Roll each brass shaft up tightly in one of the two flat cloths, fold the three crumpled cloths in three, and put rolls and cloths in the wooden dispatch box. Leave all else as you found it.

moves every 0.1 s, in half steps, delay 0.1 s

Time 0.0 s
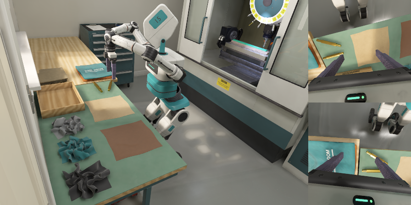C531 R417670689500600500543500410128e459601751 L435655597500600500543500410128e501600563

hold
E510500
E535500
E568500
E598500
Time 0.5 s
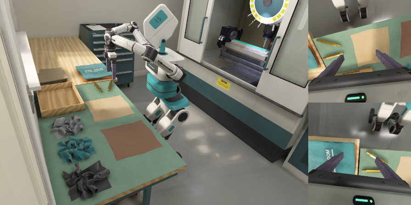C531 R417671689500600500543500410128e459601751 L435655597500600500543500410128e501600563

E616500
E616500
E599500
E566500
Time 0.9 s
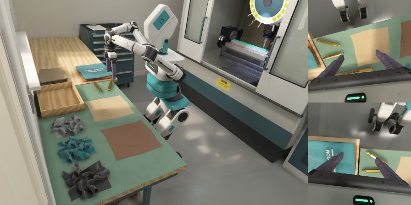C531 R417670689500600500543500410128e459601751 L435655597500600500543500410128e501600563

hold
hold
hold
hold
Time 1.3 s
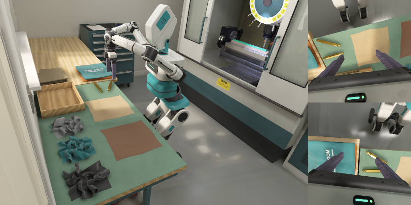C531 R417670689500600500543500410128e459601751 L435655597500600500543500410128e501600563

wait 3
B500500507
B500500523
R500500497 B500500540
L501500496 B500500550
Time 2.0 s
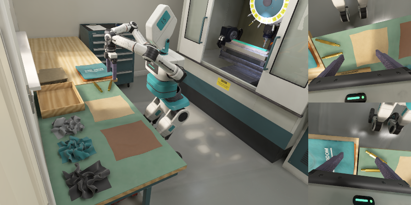C531 R416671685500600500546500411128e456601748 L437655594500600500546500411128e503600562

B500500549
B500500538
B500500520
L500500503
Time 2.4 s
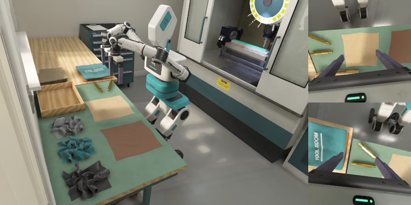C531 R414670667500600500558500418128e444601735 L447655579500600500558500419128e517600557

R500500503 L498500504
hold
hold
hold
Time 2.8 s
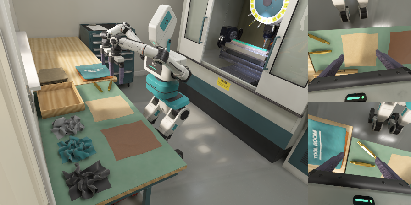C531 R413670666500600500559500419128e443601735 L447655579500600500559500419128e518600557

E496501
E477505
E449510
E429514
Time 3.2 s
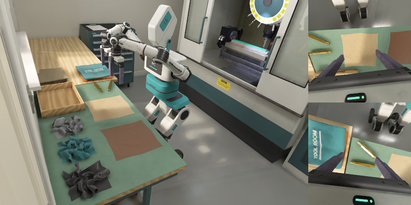C531 R414670666500600500559500419128e443601735 L447655579500600500559500419128e518600557

E428514
E449510
hold
hold
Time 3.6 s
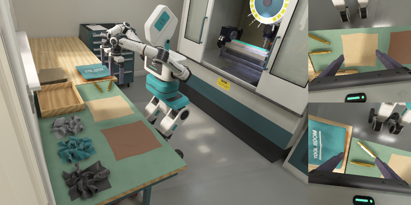C531 R413670666500600500559500419128e443601735 L447655579500600500559500419128e518600557

hold
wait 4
R499500502500502500500
R497498505500504500500
R496498511499510502500
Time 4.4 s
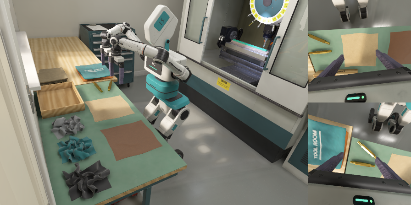C531 R413670666500600500558500419128e443601735 L447655579500600500559500419128e518600557

R494496518497516501500
R493496524497520501500
R491496527497524501500e514506523
R490496532496530500500e517508526
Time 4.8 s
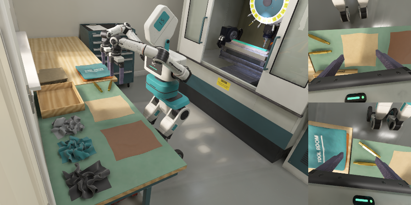C531 R412670670499600499549499413128e445603739 L447655579500600500559500419128e518600557

R491496534495534497500e517514531
R492500537495538497500e516520533
R493502540495542497500e516526535
R495504539493544496500e517530538
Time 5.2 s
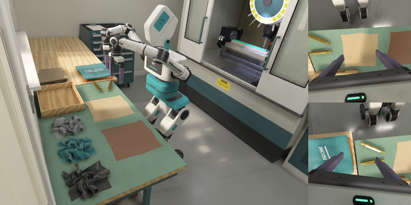C531 R410669677500600494524495403128e449606746 L447655579500600500559500419128e518600557

R497508536492544493500e515536537
R499514532492546490500e513540533
R502518527490548489500
R507520520491546488500
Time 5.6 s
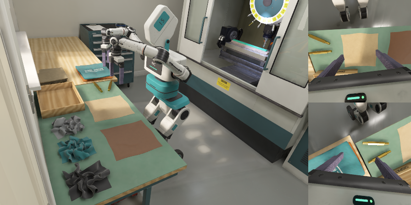C531 R409671685502599487489488401128e452615754 L447656579500600500559500419128e518600557

R509522512491546483500e501552522
R510526503492544481500e494556515
R510528494492542481500e491560511
R514526485495540481500e485556502
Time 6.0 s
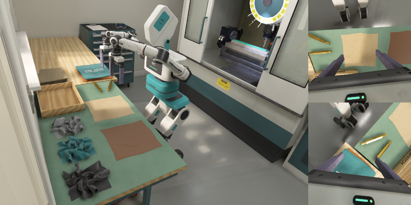C531 R411676688507597478453484413128e453627760 L447655579500600500559500419128e518600557

R514524476497536482500e480556498
R517524468498534480500e473556491
R516518461500532481500e469550482
R516516458503528483500e464542474
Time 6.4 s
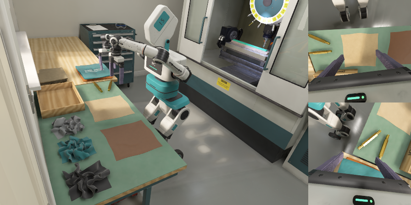C531 R414682683514595471428490431128e449639759 L447655579500600500559500419128e518600557

R516512454506524482500e463534469 Le499498502
R515506451506524485500
R516500449510524487500e456516460
R517500452512522491500e460508458
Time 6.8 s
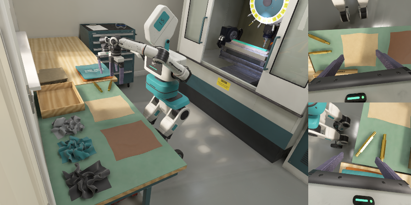C531 R418684673520594471415502447128e440647752 L447655579500600500559500419128e518600558

R514496457514520497500e464502460
R511494462514518499500e464492455
R509490466515518502500e467484457
R509488470514518504500e472482460
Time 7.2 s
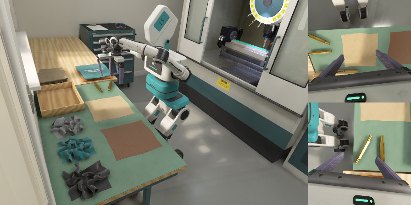C531 R421683663520596479408511462128e432648743 L447655579500600500559500419128e518600558

R506488474515518506500e476478462 Le503498499
R503490479515518506500e481474465
R501488482514516508500e484470467
R501486487513514510500e487472471
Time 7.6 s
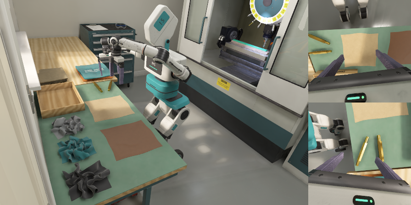C531 R422681657513598488403510477128e426643734 L447656579500600500559500419128e518599558

R499486490511514509500e489476475
R498488492508512510500e493474480
R497490493507510509500e496478484
R499492495508508507500e497480486
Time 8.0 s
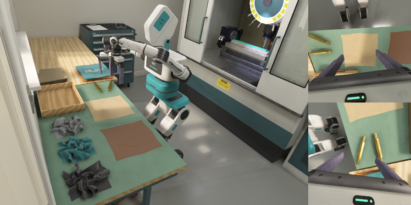C531 R422678655505600496401505488128e424636728 L447655579500600500559500419128e518599558

R499494497506508506500
R498494499502506504500
R498498499501502503500
hold
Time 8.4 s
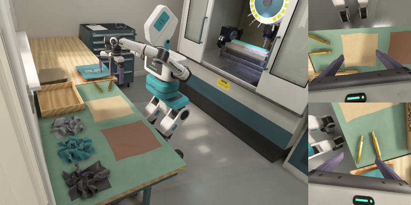C531 R422676654501600500400501494128e423633725 L447655579500600500559500419128e518600558

R500500500
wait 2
R500504500500500500496
R500510500500500500482
R502520501
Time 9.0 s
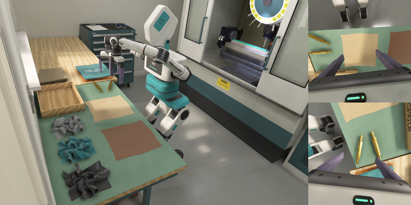C531 R421677654500600500400500494128e423633725 L447655579500600500559500419128e518600558

R502528501500500500465
R500534500
R498538499500500500470
R500544500
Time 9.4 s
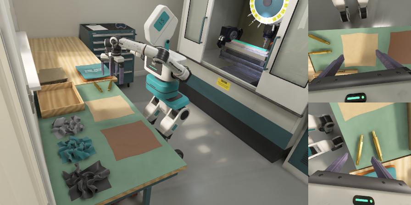C531 R422682654500600500400500494093e423636726 L447655579500600500559500419128e518600558

R500548500500500500483
R500554500
R500558500
R500558500500500500497
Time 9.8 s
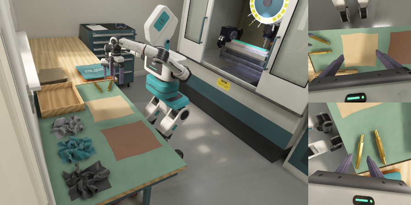C531 R422693654500600500400500494058e424640728 L447655579500600500559500419128e518600558

R500552500
R500540500e502504504
R500528500
R498516499
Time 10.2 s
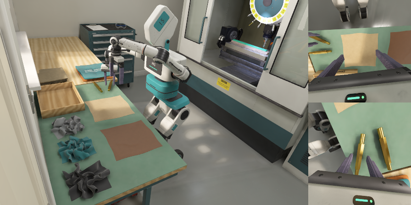C531 R422705654500600501400500494055e424643729 L447655579500600500559500419128e518600558

R500512500
hold
hold
hold
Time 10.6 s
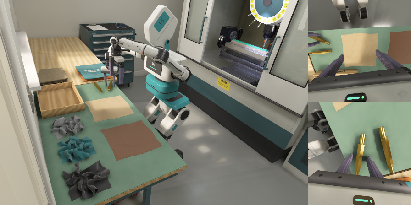C531 R422708654500600500400500494055e424643729 L447655579500600500559500419128e518600558

R500500500500500500485
hold
hold
hold
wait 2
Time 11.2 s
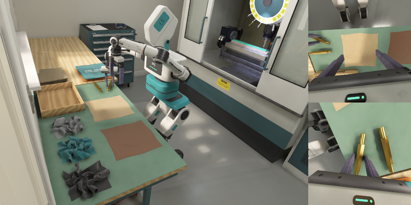C531 R422708654500600500400500494040e424643729 L447655579500600500559500419128e518600558

R500500500500500500488
hold
hold
hold
R500500500500500500484
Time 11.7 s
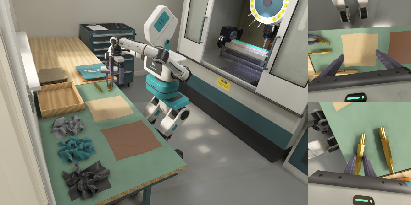C531 R422708654500600500400500494028e424643729 L447655579500600500559500419128e518600558

hold
hold
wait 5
R498494499 L501500494
R498490499 L502502485500500500493
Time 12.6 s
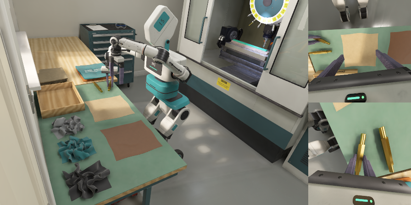C531 R422708654500600500400500494025e424643729 L447655579500600500559500419128e518600558

R499478497 L505506473499500502500
R500468496 L506508459498502503486
R501460494500498500500 L506510450
R502460489500496500500 L506512443499500502485
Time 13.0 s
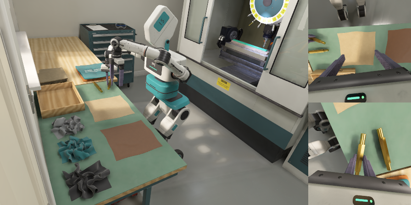C531 R421703654500600500400500494025e424642728 L448657572499600499558500419114e520601554

R500464484500494500500 L507514437498502503500
R501468475500492500500 L508516432498502503490e523508469
R497470454500490500500 L506518427498502503500e522508471
R494472431499488502500 L505520426497504505492
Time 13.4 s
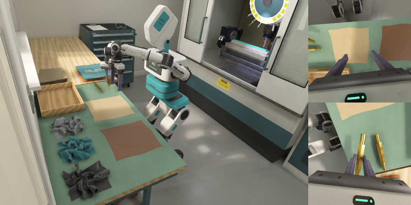C531 R422696649500600500401500489025e422640724 L449660557496600498557501418095e525603548

R494476420500488500500 L504520430
R495478415500486500500 L502518438496502502492
R495480415497486501500 L501518444496502502500
R495482415497488501500 L502516450498502503493
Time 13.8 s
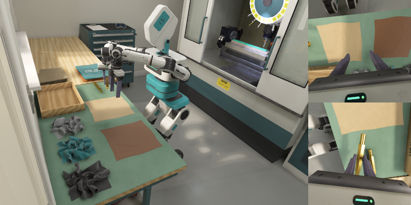C531 R420691631501600501402501478025e418636707 L450665543494600496555500417079e528607542

R496486414499488502500 L502516454498502503500
R497490415499486502500 L500516458498504503494
R499494416499486502500 L499516460496504502500
R502496415497488501500 L498516464496502502496e508506495
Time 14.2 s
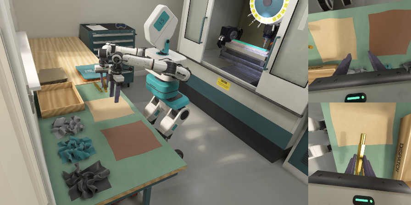C531 R419689612501600501405501469025e418635688 L450668532491600495553501415066e530611539

R505502414497488501500 L498514468498502503500
R505508414499488502500 L498512473498502503497
R505512414499488502500 L499514478498502503500
R506516415499488502500 L499512478498502503496
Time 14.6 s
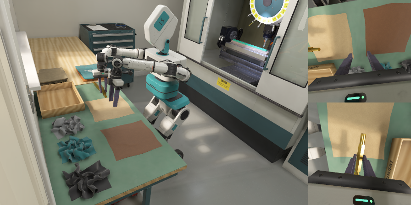C531 R420690592501600501408501460025e423634669 L449672526489599494552500414059e531613538

R507520418499490502500 L499512478498502503500
R508524421499490502500 L497514477498502503492
R508532428497492501500 L495518474495502504500
R506538439499494502500 L494520471494500506492
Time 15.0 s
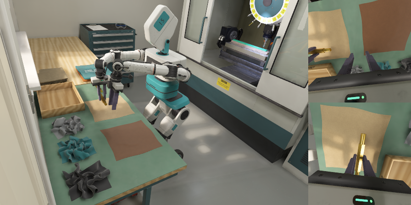C531 R422696574501600501412501452025e434636649 L449675520487599493550500414047e532615536

R504538458499496502500 L495520474496500507500
R502536478 L494516478497500505500
R498528492499498502500 L497508489498500503500
R498518499
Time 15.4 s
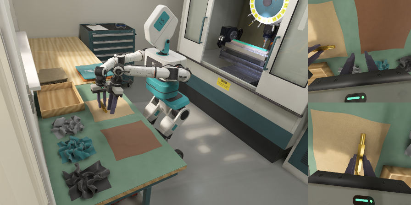C531 R423705566500600500413501450025e444641639 L448679515483598490550500414039e533617534

R500508500 L500498500
hold
R500500500
R500498500
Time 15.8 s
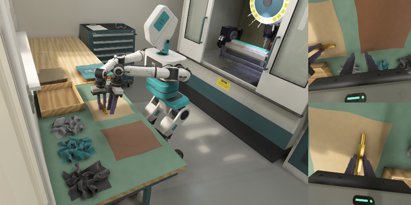C531 R423707566500600500414500450025e444642638 L447679515482598490550500414039e534618534

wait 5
R500496500500500500504
hold
R502500501500500500510
R502500501500500500503
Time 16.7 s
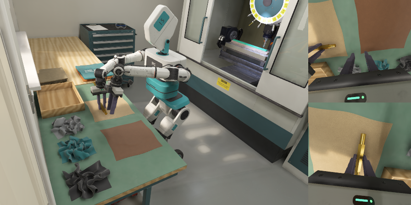C531 R423707566500600500414500450026e444642638 L447679515482598490550500414039e533618534

hold
R500502500
R500502500500500500509
hold
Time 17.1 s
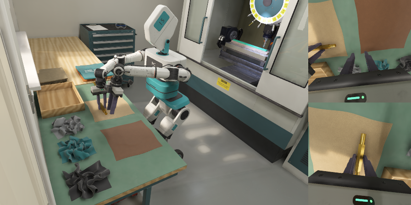C531 R423707566500600500414500450028e444642638 L447679515482598489550500414039e533617534

hold
hold
hold
hold
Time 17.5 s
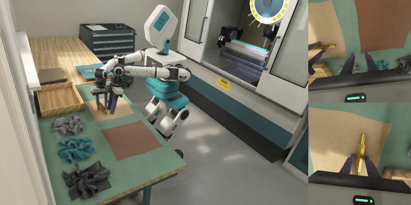C531 R423707566500600500414500450044e444642638 L447679515482598490550500414039e533618534

R499498502
R498480503499498502500 L495504501
R495460504499494502500 L489508503500500500497
R493450508499488502503 L485512505
R488448512499482502500 L480514507
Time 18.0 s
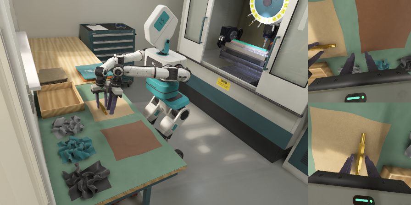C531 R423703567499600500415499448044e443640639 L446680515482598490550500414039e532618534

R481460517498474503500 L476516509499500502497
R476476521497468505500 L475516511499500502496
R471484522499466506496 L477516512e479502511
R470488519499466506493 L478514513499500502500
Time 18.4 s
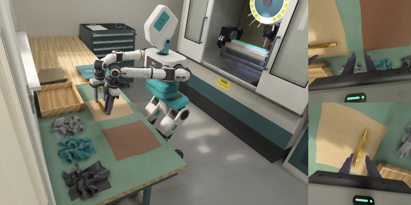C531 R419694570496600498426496433047e438636645 L441683517482598489550500414032e528620536

R470492519499466506500 L479512511
R468494518500468507500 L482512510499500502500
R468494518500468507494 L481512512
R469494517500466507496 L482512510499500502497
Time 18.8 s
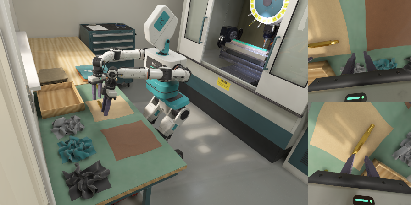C531 R412692575492600495447492416040e433634650 L437686520481598489550500414032e524621538

R470496515500466507500 L482512510499500502500
R471498513500466507500 L482514510499500502500
R474500512502466508500 L480514509
R475500511502468508500 L479514511499500502500
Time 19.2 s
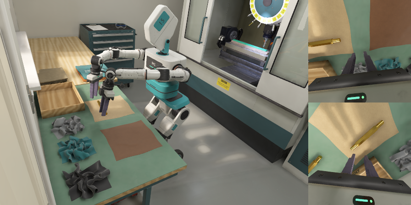C531 R405691578488599493472490405036e430634656 L433689522480597488550500414030e521622539

R477502507502468508500 L481514512
R475506506502466508496 L482512510499500502500
R476508505502466508500 L480512509
R478510506502468508495 L480514509
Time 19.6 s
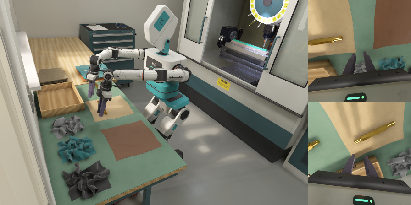C531 R400692580484598491498490400036e428634659 L429692525479597487550500414029e517625542

R479512504504468509500 L480514509
R479514504504466509500 L480514509499500502500
R479516504504466509500 L480516509
R479520504505468508500 L480520509
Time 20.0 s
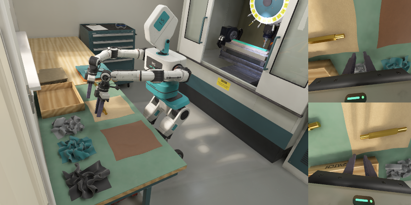C531 R395694581480597488524494403031e426635661 L424695527479597487550500414029e513627544

R480526502506470506500 L482526510
R485532502504474505500 L483530509e487512513
R490532501502484504500 L488530504
R495526501501492503500 L493524503499500502500
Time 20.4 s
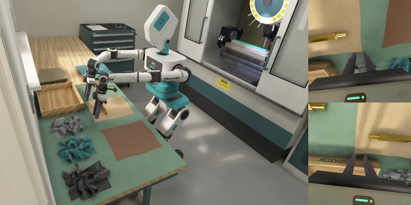C531 R391700581478597487546499411031e425638663 L420701529478597487550500414029e509630547

R498518499 L497516501
R499512502500498500500 L500508500
hold
L500502500
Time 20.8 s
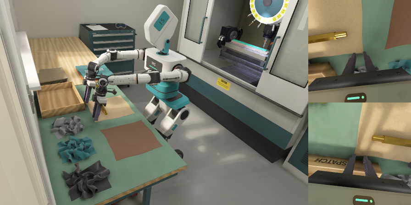C531 R390705582478597487550500414031e425640663 L419705529478597487550500414029e508632548

hold
hold
R501500498
R501502498 L499502502
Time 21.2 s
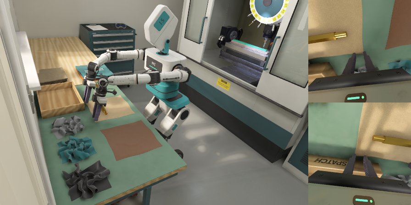C531 R390705582478597487550500414031e425641663 L419705529478597487550500414029e508632548

R500504500 L499504502
R502508501 L501506503
R502508501 L500508504
R501508498 L500510504
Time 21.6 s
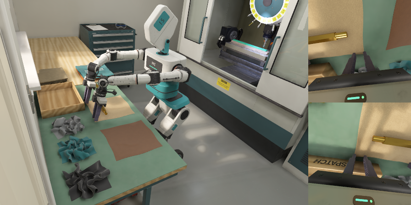C531 R390706582478597487550500414031e425641663 L419706530478597487550500414029e508633548

R501508498 L500508504
R503508499 L501506503
R502506501 L500506500
R502506501500500500497
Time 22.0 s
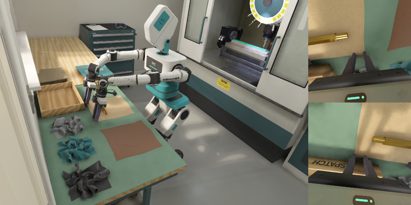C531 R390707581477596486550500414031e425642663 L419707530477596486550500414029e508633547

R500506500501500498496
R502506501501500498509
hold
hold
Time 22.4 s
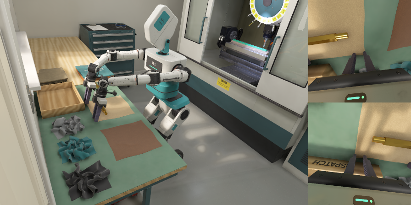C531 R390707582477596487550500414027e425642663 L419707530477596487550500414029e508633547

hold
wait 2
R501504498501500498495 L499506502501500498495
R501504498501500498490 L498504503501500498490
R502504497 L499504506
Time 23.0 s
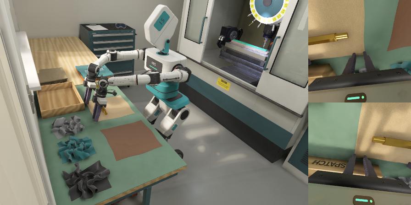C531 R390707581477597487550500414030e425642663 L419707530478597487551500414029e508634548

R503504495500500500493 L499504506500500500495
R503504495 L497504505
R503504495500500500493 L497504505500502500493
R505504491500500500493 L496504507500502500493
